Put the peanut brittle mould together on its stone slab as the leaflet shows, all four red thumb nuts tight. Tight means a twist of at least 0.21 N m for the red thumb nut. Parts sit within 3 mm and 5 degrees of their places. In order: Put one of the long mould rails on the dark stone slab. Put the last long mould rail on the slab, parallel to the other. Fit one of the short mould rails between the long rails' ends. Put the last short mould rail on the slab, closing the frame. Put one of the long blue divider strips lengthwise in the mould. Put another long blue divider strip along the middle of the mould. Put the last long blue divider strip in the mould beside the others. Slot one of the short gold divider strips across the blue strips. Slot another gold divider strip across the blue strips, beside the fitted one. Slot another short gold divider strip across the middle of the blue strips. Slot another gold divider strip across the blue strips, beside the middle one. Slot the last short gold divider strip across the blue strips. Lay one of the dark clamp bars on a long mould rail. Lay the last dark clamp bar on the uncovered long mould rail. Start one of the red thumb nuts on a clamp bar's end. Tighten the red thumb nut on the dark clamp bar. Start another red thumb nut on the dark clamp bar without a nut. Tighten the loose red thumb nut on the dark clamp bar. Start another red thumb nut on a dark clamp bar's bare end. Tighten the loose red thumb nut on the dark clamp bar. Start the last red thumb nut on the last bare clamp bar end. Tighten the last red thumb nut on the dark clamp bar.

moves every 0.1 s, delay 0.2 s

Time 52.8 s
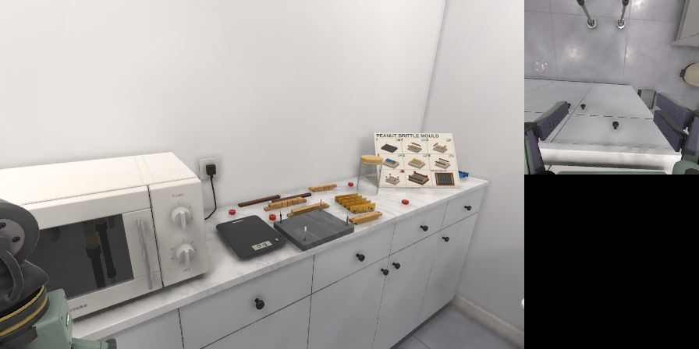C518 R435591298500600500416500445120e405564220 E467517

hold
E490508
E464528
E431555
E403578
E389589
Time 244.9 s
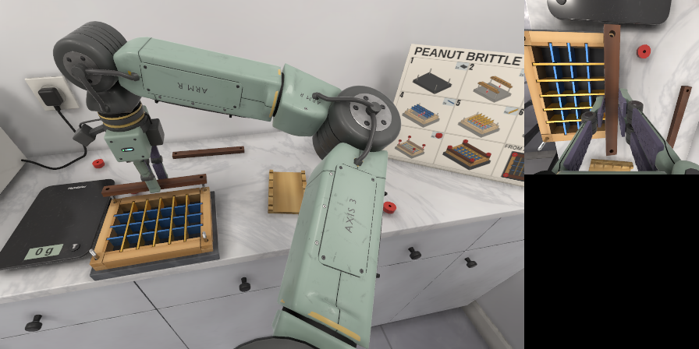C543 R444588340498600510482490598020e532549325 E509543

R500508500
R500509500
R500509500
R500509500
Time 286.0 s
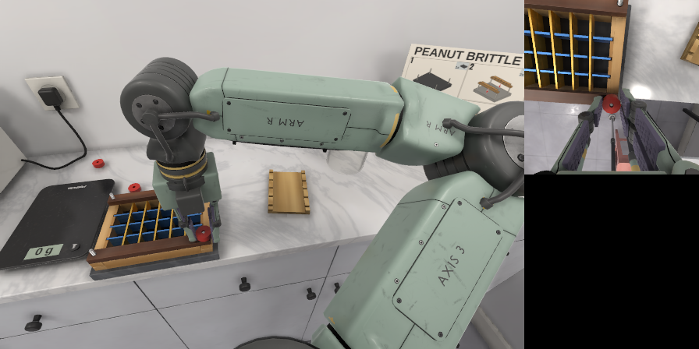C543 R473592312500600500599500517026e562543302 E509543

R500500500500526500500e500500500
R500500500500525500500e500499500
R500500499500524500500e500503502
R500500499500519500500
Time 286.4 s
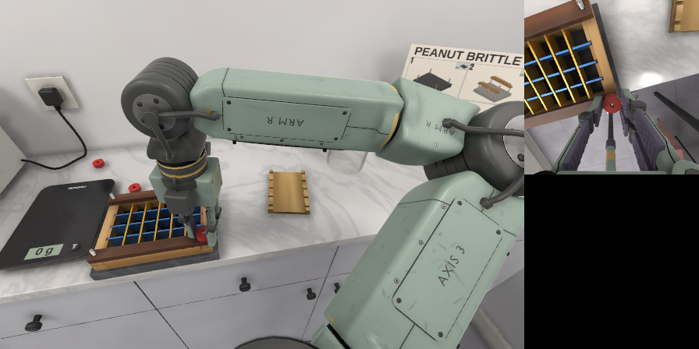C543 R473592312500600500598500480026e562542302 E509543

R500500499499510500500
R499500499
hold
hold
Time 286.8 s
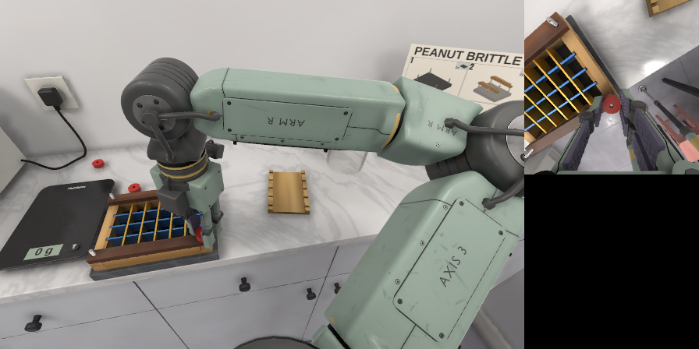C543 R473592313500600500592500460026e562543302 E509543

R499500499500507500500e499499500
R499500499500514500500e499502502
R499500499500517500500e499506505
R499500500500517500500
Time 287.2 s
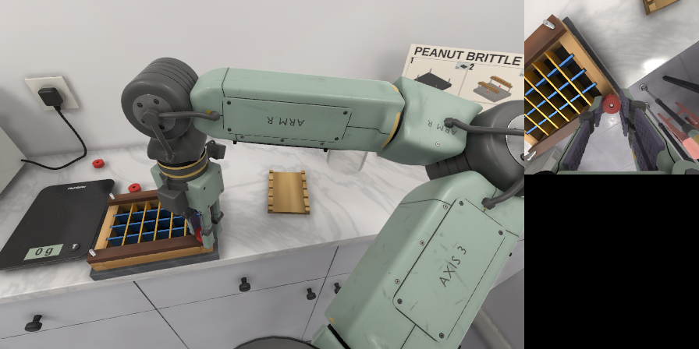C543 R473592313500600500588500452026e562543302 E509543

R499500500500511500500
hold
hold
R500500501500500500515
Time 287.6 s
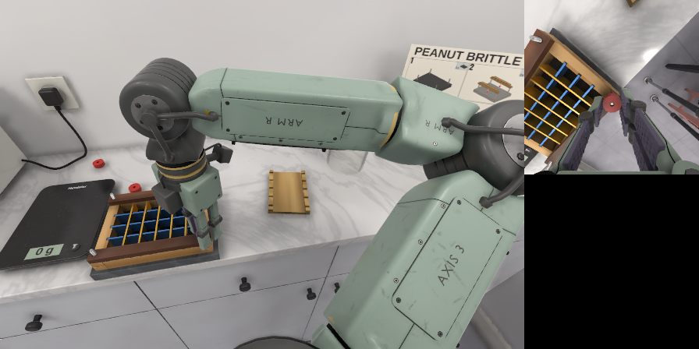C543 R473592312501600500579500439026e562543302 E509543

R501500501500500500513
hold
R500500500
hold
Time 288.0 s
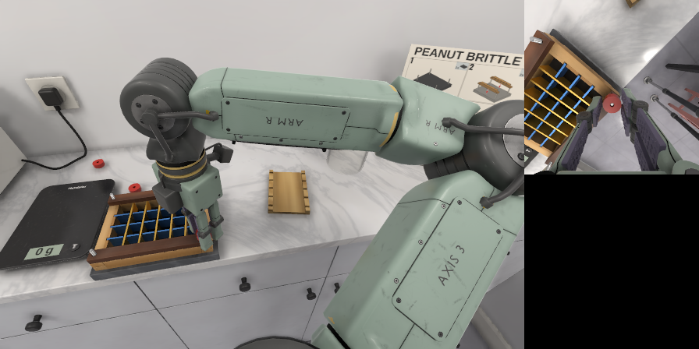C543 R473592313501600500579500439037e562543302 E509543

hold
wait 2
R500494500
R500487501
R502482509
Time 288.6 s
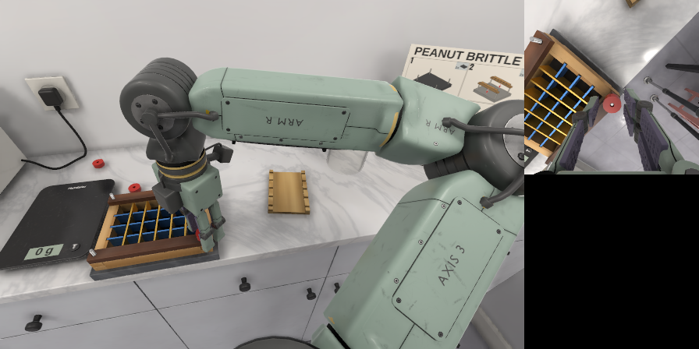C543 R473592313501600500579500439039e562542302 E509543

R505483521500498500500e499503503
R509489537500492500500
R512496549500485500500
R515500554500478500500
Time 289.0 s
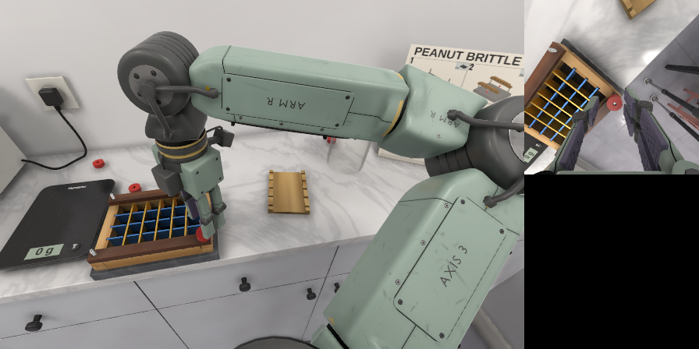C543 R474585319500600500581500441039e561543303 E509543

R515501551500473500500e498515510
R516501549501469500500e497508507
R517500547501467500500e497500503
R518500547501466500500e496498503
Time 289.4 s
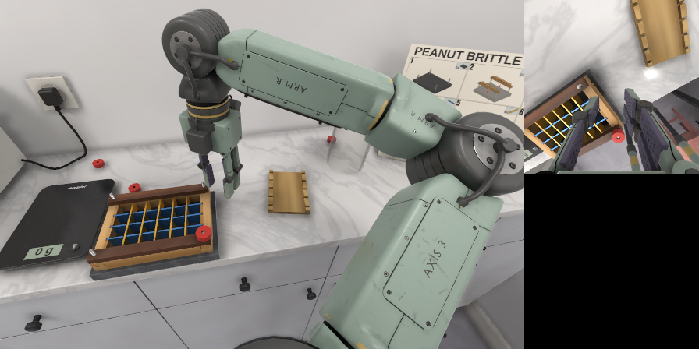C543 R481584340500600499596500471039e560550308 E509543

R519500546501467500500e495502505
R521500545502467500500e495499504
R524500544502467500500e495499504
R526500542501467500500e494502506
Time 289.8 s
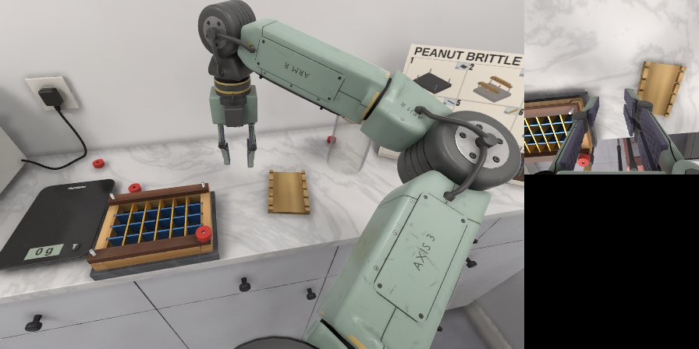C543 R489584360500600499598501519039e558550310 E509543

R528501541501466500500e493498505
R530501539501467500500e494498504
R533499536502467499500
R536500533502467499500
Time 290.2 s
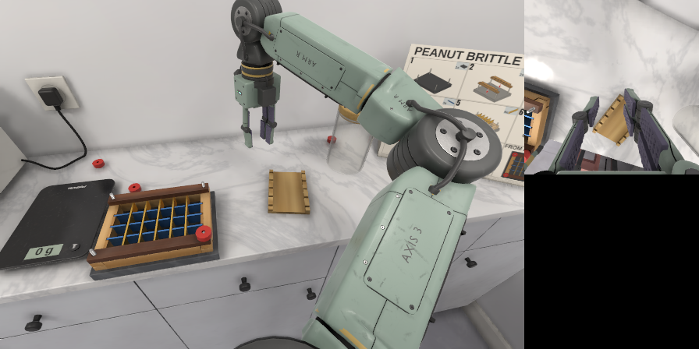C543 R500584378500600499578501563039e555550312 E509543

R540501531501466500500
R542500526501466500500
R545500523501466500500
R546500521501467499500
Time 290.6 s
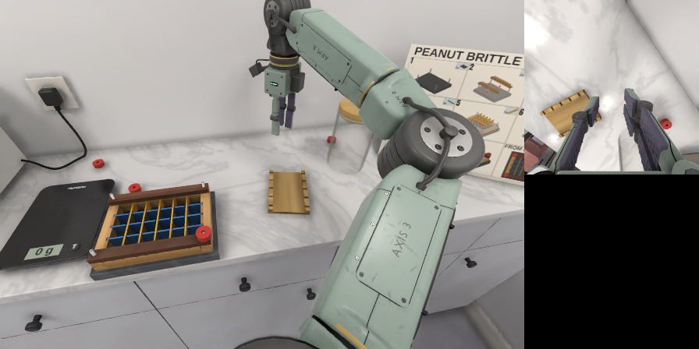C543 R516585391499600499539501592039e553552315 E509543

R547501520501468499500
R548502520501471499500
R550507521501475500500
R545519519501482500500
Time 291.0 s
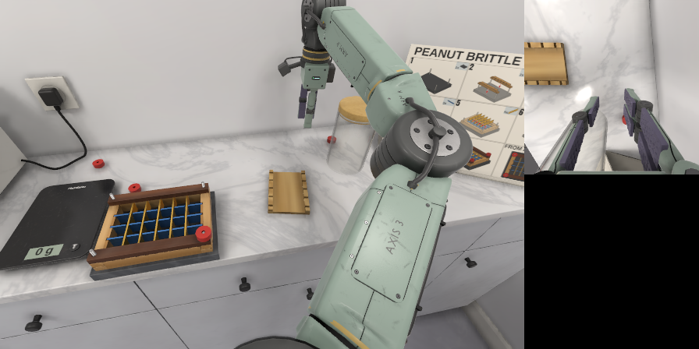C543 R535585400500600499493501600039e551553317 E509543

R536531516501489499500
R523533510
R510526505
R503513501
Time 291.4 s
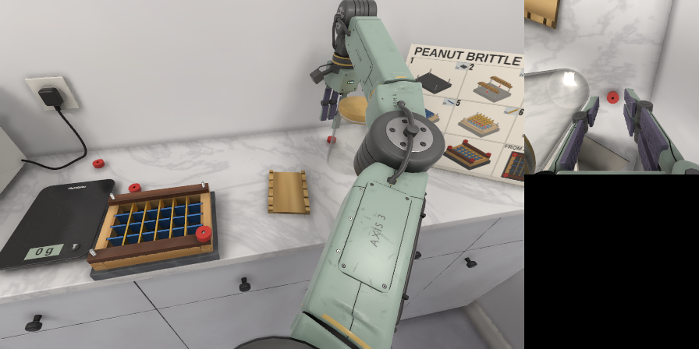C543 R553594407499600499470500595039e547558321 E509543

hold
hold
R500500501
hold
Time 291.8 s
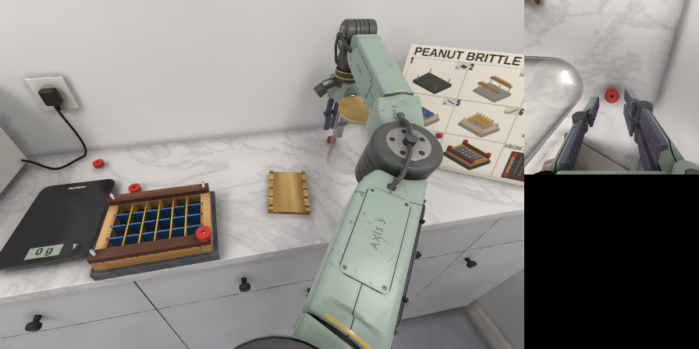C543 R554599408500600500470500595039e549560320 E509543

hold
R499508500
R499516500500499500500
R500520500
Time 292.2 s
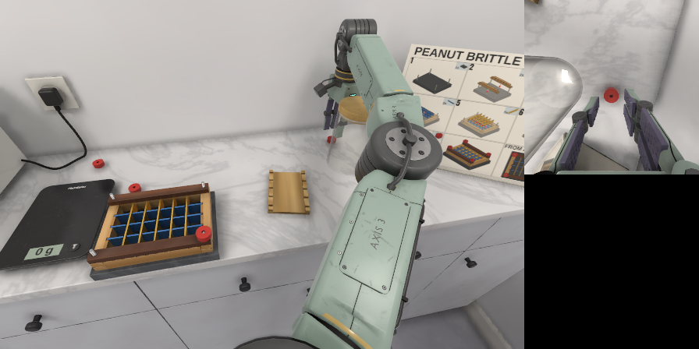C543 R554600408500600500470500595039e550560320 E509543

R500516500
R500510499
hold
R500500500
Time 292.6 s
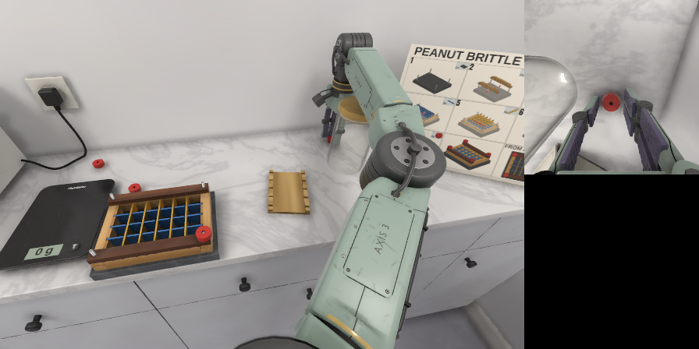C543 R554607408500600500469500595039e552564319 E509543

R500499500500500500461
R500500500
hold
hold
hold
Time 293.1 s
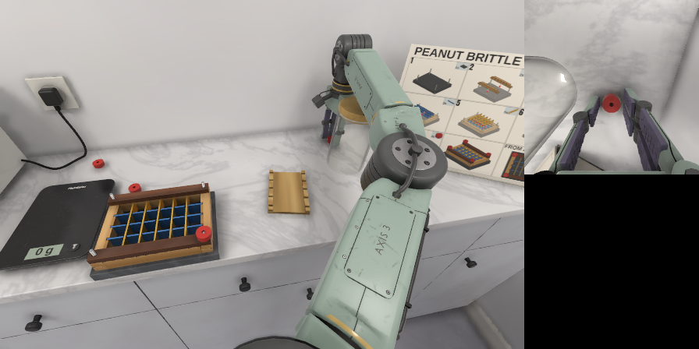C543 R554607408500600500469500595031e552564319 E509543

hold
hold
hold
R499491500
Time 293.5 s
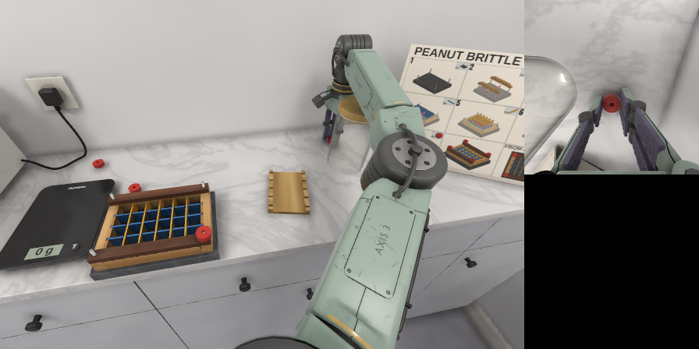C543 R554607408500600500469500595026e552564319 E509543

R498479500
R492465498
R484456495
R471456490
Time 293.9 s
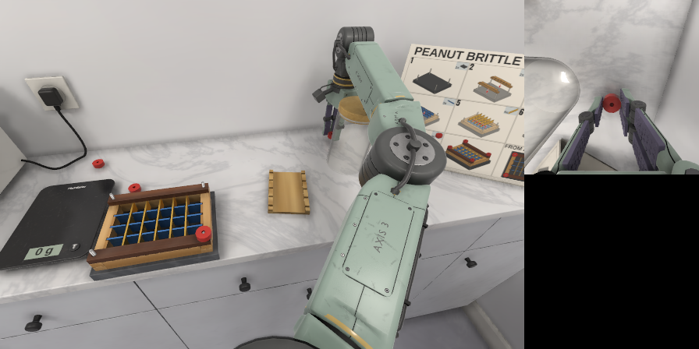C543 R552599407500600500469500595026e550560320 E509543

R459463486
R450475484
R446486482
R444494480500497501500
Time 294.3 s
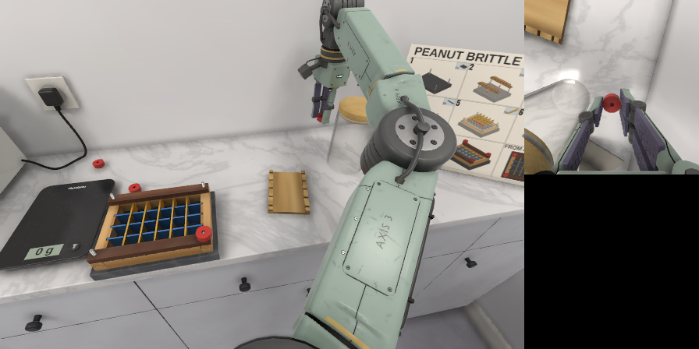C543 R537583402501600501469500595026e549552318 E509543

R446498480500491501500e502493496
R451500479499481501500e500493497
R459501479499471501500
R464501478499464501500
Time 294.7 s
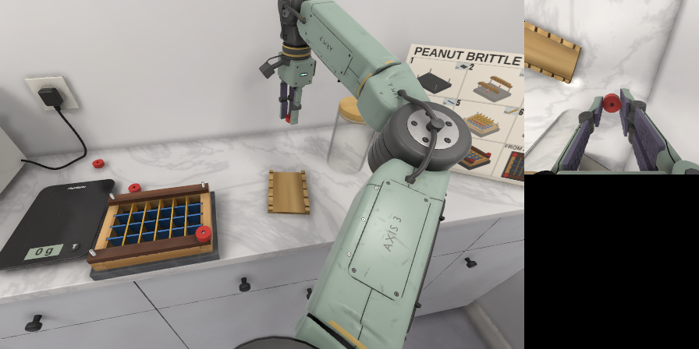C543 R514582394501600501456500590026e550549316 E509543

R467501478499462500500
R467501477499461500500
R470501476499462501500e501495497
R471500473499461501500e502492495
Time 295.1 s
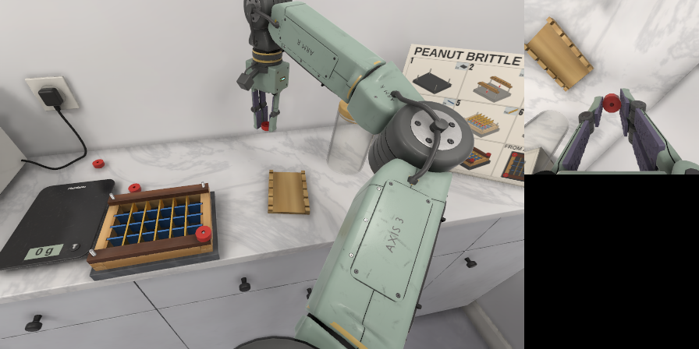C543 R499582384501600501416500554026e551550316 E509543

R473500471500461500500e502497497
R473500470500461500500
R475500471499462500500
R476500470499462500500
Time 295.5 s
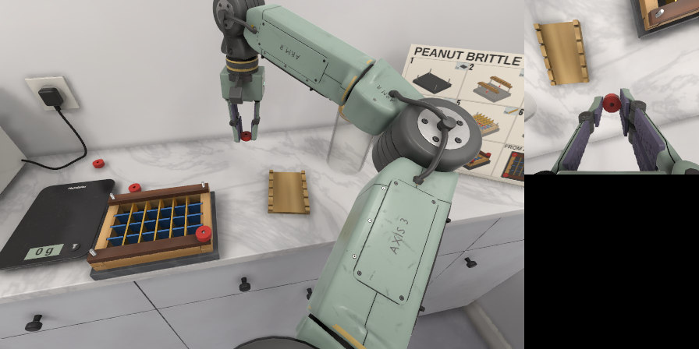C543 R487582372500600501400500499026e551549315 E509543

R477500468499461500500e500495498
R477500468499462500500e499492497
R476500467499463501500e497498501
R474501465499470501500
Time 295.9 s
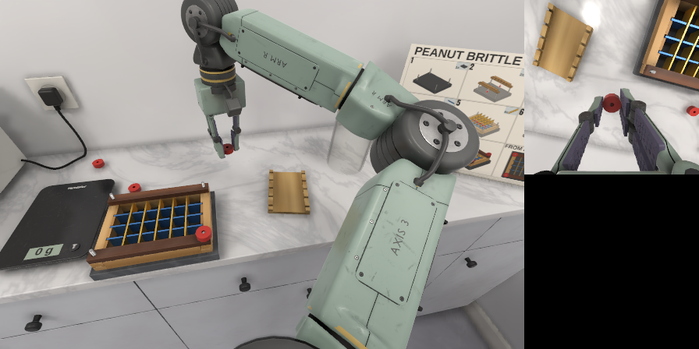C543 R477582359501600501416501445026e551548315 E509543

R475503465499478500500
R482510475499488500500
R491516488
R498513497
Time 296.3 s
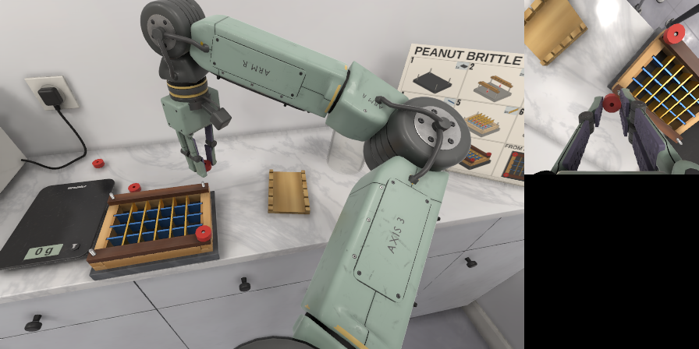C543 R467583346500600500439500420026e549549317 E509543

R500504500500500500500
hold
hold
R501503501
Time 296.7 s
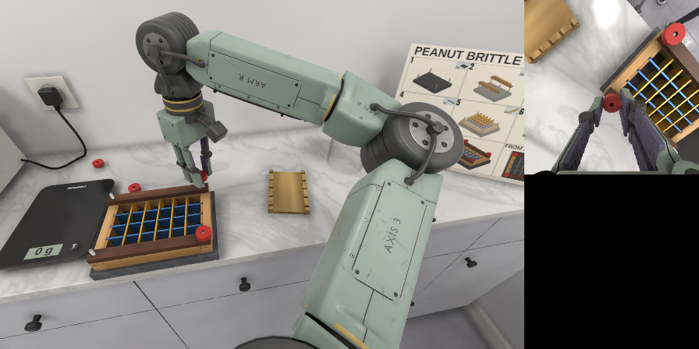C543 R467587345500600500440500420026e549551317 E509543

R501506501
R500508500
R500508500
R500508500
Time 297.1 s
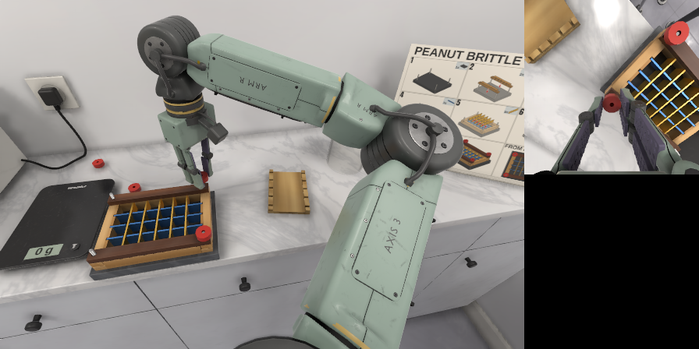C543 R467589345500600500440500420026e549552317 E509543

R500506500
R500503500
R500501500500503500500
R500501500500516500500
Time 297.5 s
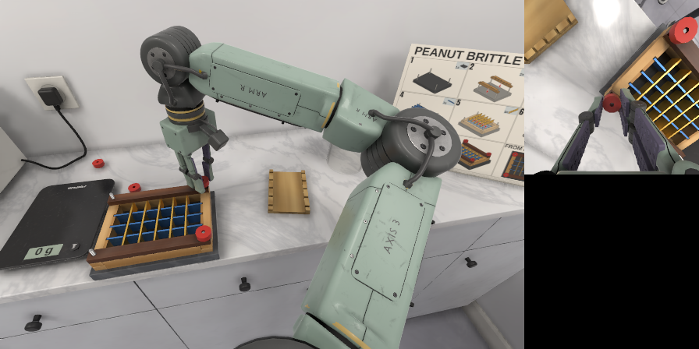C543 R467591345500600500440500420026e550553318 E509543

R500501500500532500500
R500501500500545500500
R500501500500552500500
R500501500500554500500e500476488
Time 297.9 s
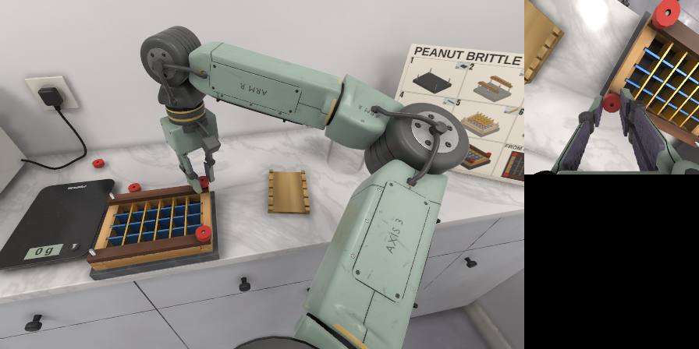C543 R467591345500600500413500451026e550549316 E509543

R500501500500555500500e500488494
R500501500500556500500e500496498
R500501500500555500500e500502501
R500501500500557500500e500498499
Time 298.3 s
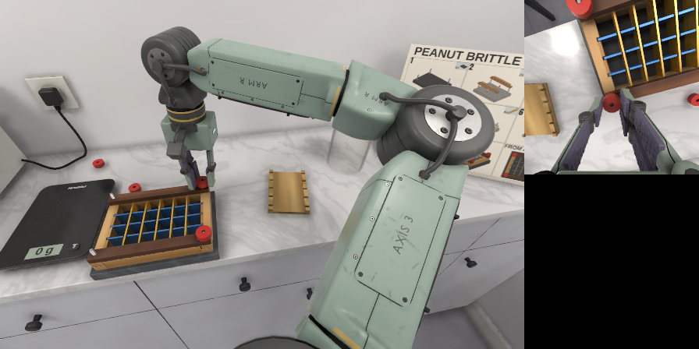C543 R467591345500600500404500529026e551543313 E509543

R500501500500555500500e500500500
R500501500500556500500e500503502
R500501500500555500500e499501501
R500501500500556500500e500500500
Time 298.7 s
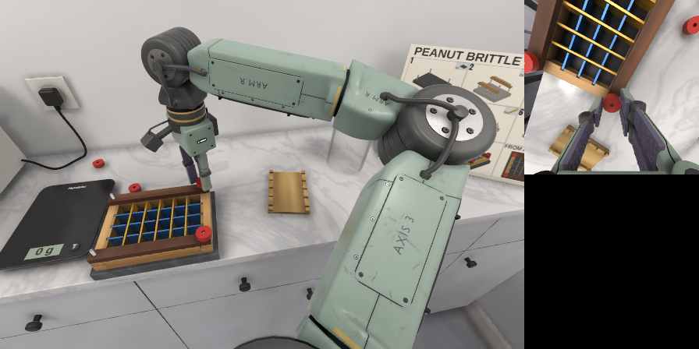C543 R467591345500600500456500590026e551544313 E509543

R500501500500556500500e500498499
R500500500500557500500e500503502
R500500500500556500500
R499500500499555500500e499500500
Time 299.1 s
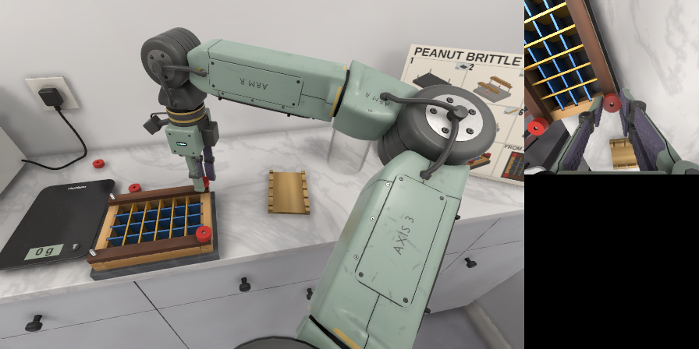C543 R467592345500600500536500593026e551544313 E509543

R499500500500557500500e499502501
R500500500500557500500e500504502
R500500500500555500500e500498499
R500500500500556500500e500499500
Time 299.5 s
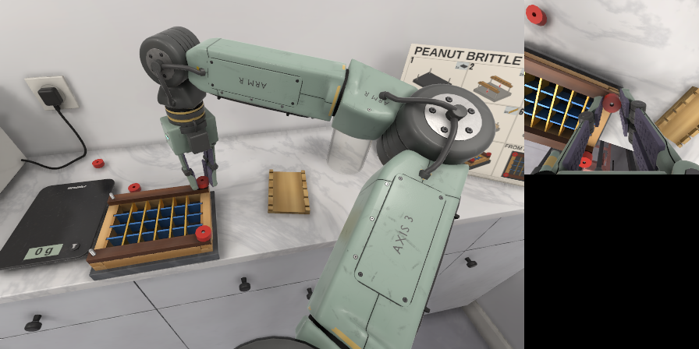C543 R467591345500600500593500537026e551543313 E509543

R500500500500556500500e500502501
R500500500500556500500e500500500
R500500500500556500500e500503502
R500500500500556500500e500498499
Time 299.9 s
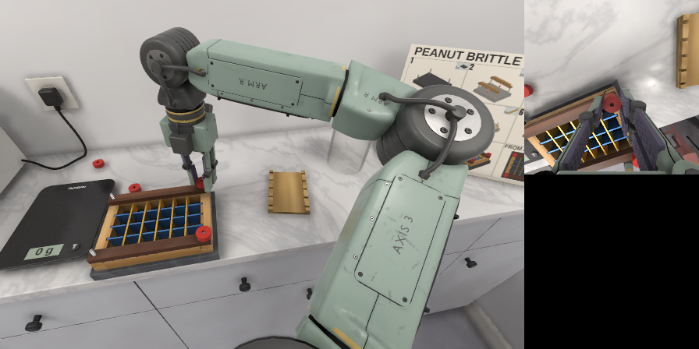C543 R467591345500600500591500458026e550543313 E509543

R500500500500555500500e500501500
R500500500500550500500e500499499
R500500500500541500500
R500500500500524500500
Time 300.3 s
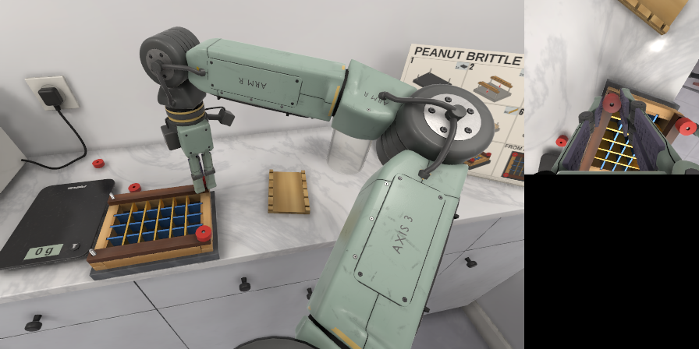C543 R467591345500600500534500406026e550543313 E509543

hold
hold
hold
R500500500500500500514
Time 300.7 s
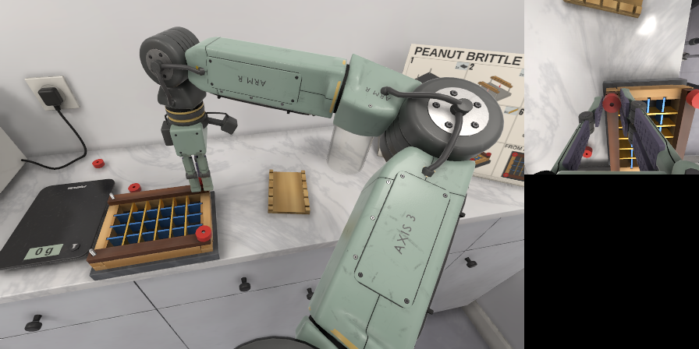C543 R467591345500600500514500401026e550541311 E509543

R500500500500500500509
hold
hold
hold
hold
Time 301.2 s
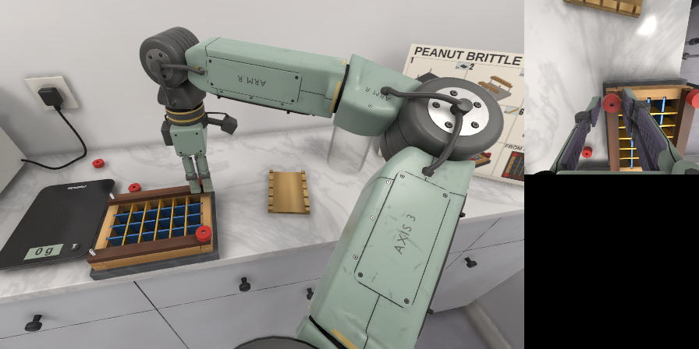C543 R467591345500600500514500401035e550541311 E509543

R500500500500491500500
R500500500500476500500
R499500500500461500500
R499500500500450500500e499523512
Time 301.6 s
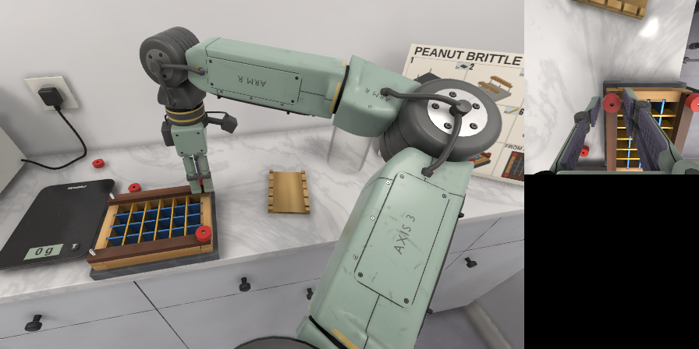C543 R467591345500600500529500404035e550542312 E509543

R500500500500445500500
R500500500500442500500e499518509
R500500500500443500500e499505503
R499500499500443500500e499501501
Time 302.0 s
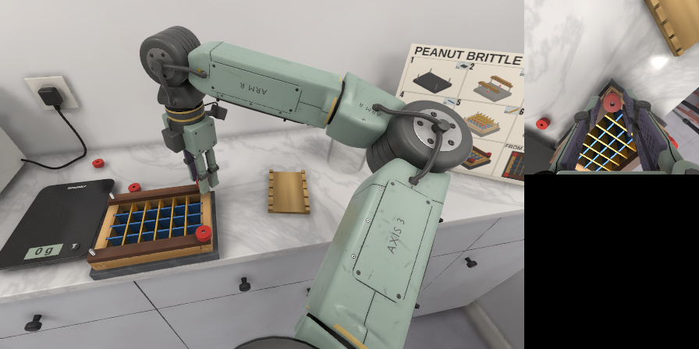C543 R467591345500600500588500453035e550551317 E509543

R500501500500443500500e499500500
R500500500500443500500e499501501
R500500500500442500500e500499500
R500500499500443500500e500500500
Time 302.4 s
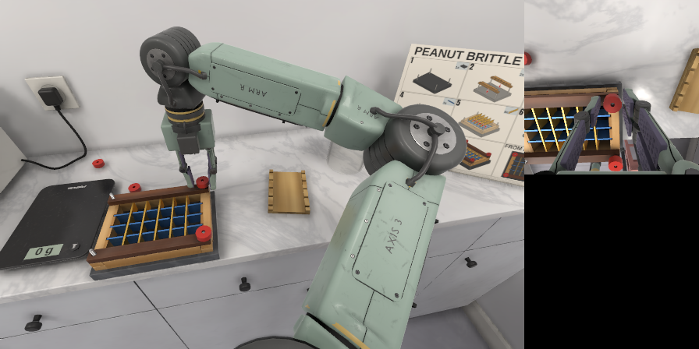C543 R467591345500600500594500535035e550552317 E509543

R501500499500443500500e500501500
R501500500500443500500e500501500
R500500500500443500500e501498499
R500500500500443500500e501495498
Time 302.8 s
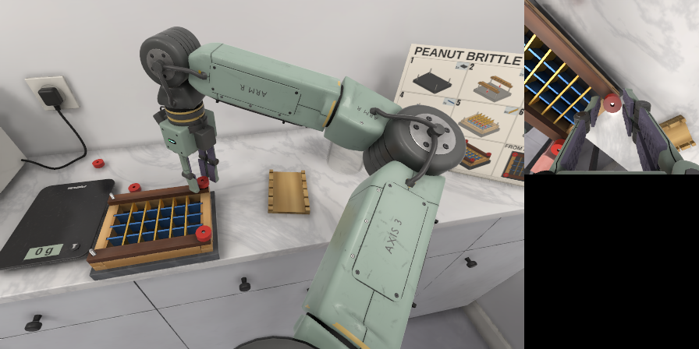C543 R467591345500600500536500593035e550552317 E509543

R500500500500443500500e501501500
R501500500500443500500e501500499
R500500500500443500500e501502500
R500500500500442500500e501499499
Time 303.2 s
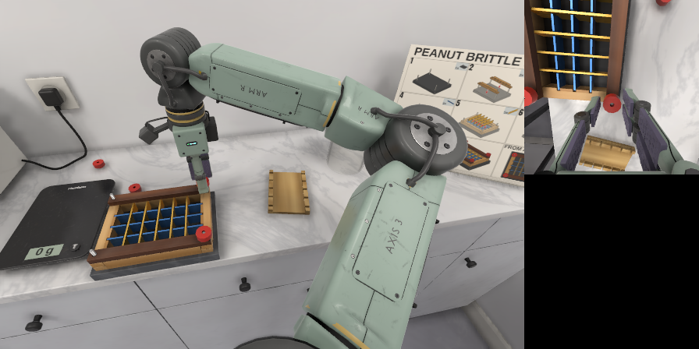C543 R467591345500600500455500589035e550551317 E509543

R500500501500443500500e500502501
R500500501500444500500e501499499
R500500500500443500500e501501500
R500500500500443500500e500499500
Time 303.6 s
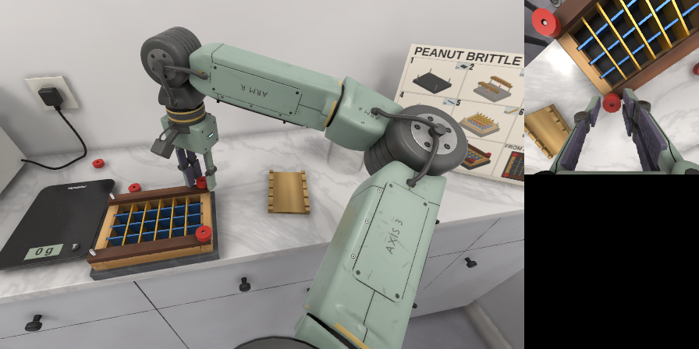C543 R467591345500600500403500525035e550551317 E509543

R500500500500446500500e500500500
R500500501500453500500
R500500501500468500465
R500500500500484500500
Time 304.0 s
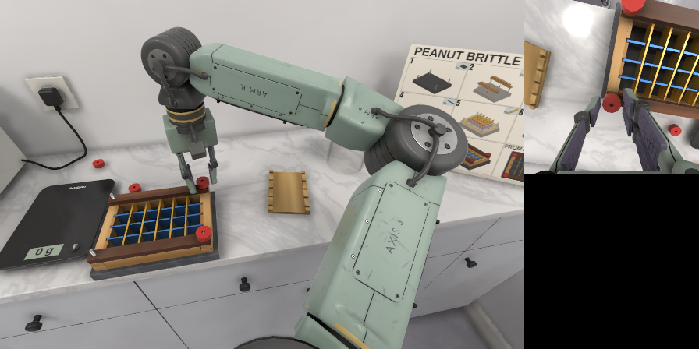C543 R467591345500600500413500450035e550553317 E509543

hold
hold
hold
hold
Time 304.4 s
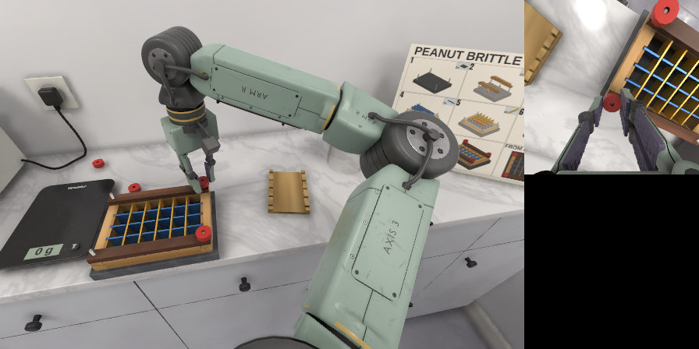C543 R467591345500600500421500438026e550554318 E509543

R500500500500509500500
R500500500500525500500
R500500499500540500500
R500500499500550500500
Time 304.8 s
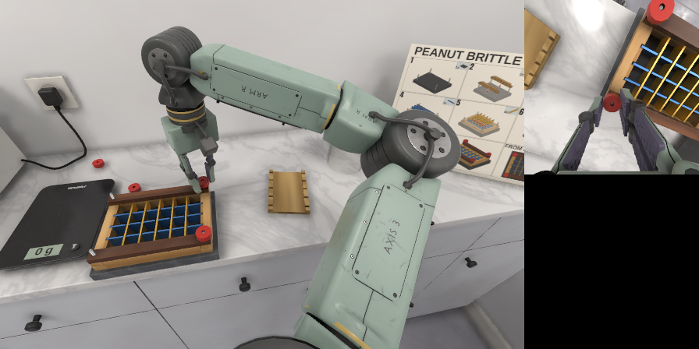C543 R467591345500600500412500453026e550553317 E509543

R500500499500555500500e502476488
R500500499500557500500
R499500499500556500500e500490495
R499500499500557500500e499499500
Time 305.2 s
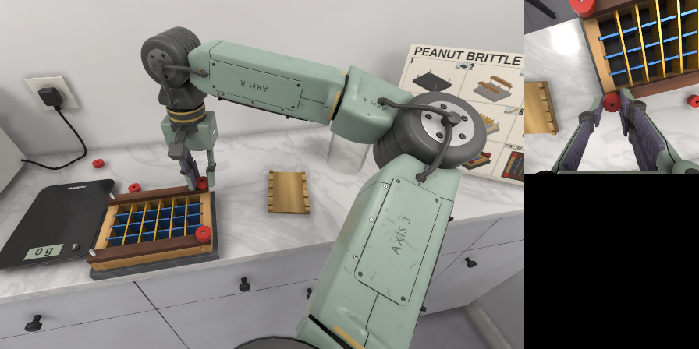C543 R467591345500600500404500528026e551544313 E509543

R499500499500558500500e499501501
R499500500500558500500e499502502
R499500500500557500500e500499500
R499500500500557501500e500502501
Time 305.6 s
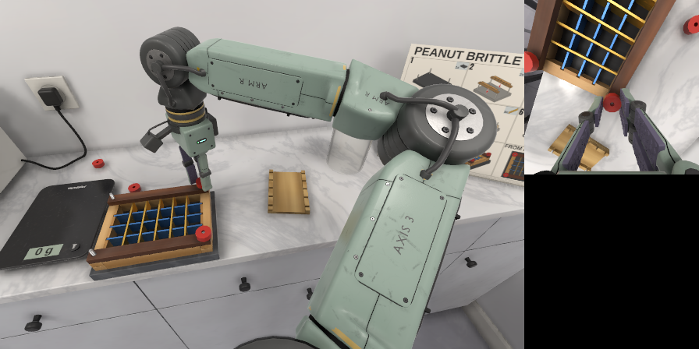C543 R467591345501600500457500590026e551543313 E509543

R499500500500558501500e500500500
R499500500500557500500e499501501
R499500500500558500500e499503502
R499500501500558500500e500501501
